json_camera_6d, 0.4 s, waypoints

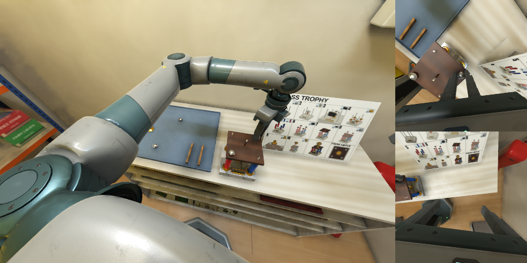R 548 41 299, 0 66 75, 88 35 -31, 128. L 258 19 566, 0 66 75, 77 -48 42, 23. Head 28 49. Camera 609, 0 -66 -75
{"right": {"position": [0.548, 0.041, 0.299], "rotation": [0.466, -0.666, 0.582, 0.885, 0.350, -0.308], "gripper": 0.128}, "left": {"position": [0.258, 0.019, 0.566], "rotation": [-0.638, -0.580, 0.507, 0.770, -0.481, 0.419], "gripper": 0.023}, "head": [0.485, 0.850]}

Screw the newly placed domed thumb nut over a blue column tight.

{"right": {"position": [0.549, 0.041, 0.299], "rotation": [0.467, -0.665, 0.582, 0.884, 0.350, -0.309], "gripper": 0.128}, "left": {"position": [0.258, 0.019, 0.565], "rotation": [0.356, -0.705, 0.613, 0.934, 0.268, -0.235], "gripper": 0.000}, "head": [0.485, 0.850]}
